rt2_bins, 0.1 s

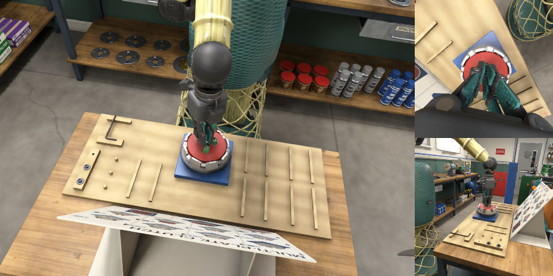R 659 23 126, 0 -1 -100, -68 73 0, 8. Camera 1171 104 752, -62 -8 -78, -23 97 8

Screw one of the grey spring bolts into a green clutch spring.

0 129 127 128 128 128 93 254
